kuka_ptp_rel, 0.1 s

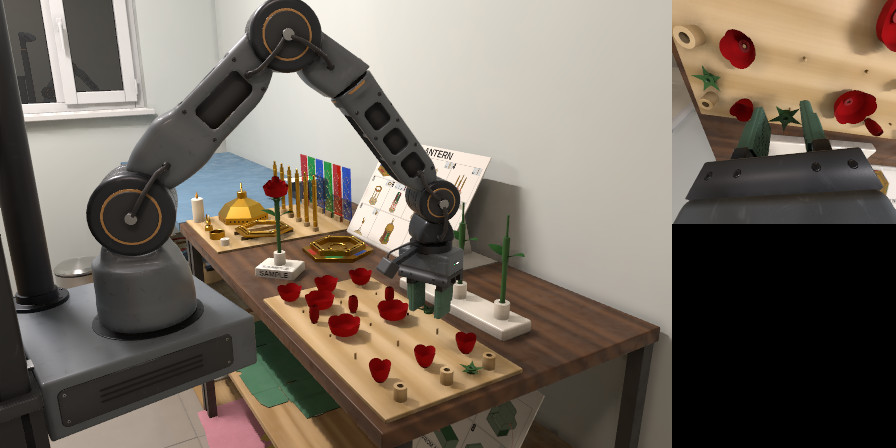R joints 24 38 105 0 37 -36, 474 -179 80, 1 0 -100, -21 98 0, 39. Torso joints 586. Base. Camera -167 -760 476, 58 76 -28, 79 -61 -2

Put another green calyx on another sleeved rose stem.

PTP_REL {A1 -0.20, A2 -0.38, A3 -3.15, A4 0.01, A5 3.49, A6 1.61}
GRIP(35.6)
